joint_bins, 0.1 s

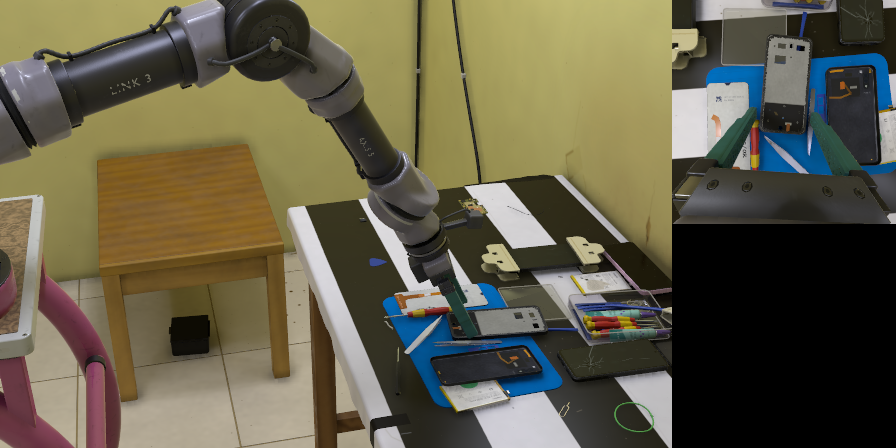R joints -13 73 6 76 -69 17 -101, 959 83 32, 43 -4 -90, -16 -99 -3, 80. Camera 484 -1167 917, 18 86 -48, 98 -22 -2

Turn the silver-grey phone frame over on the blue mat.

128 129 128 127 128 128 128 254
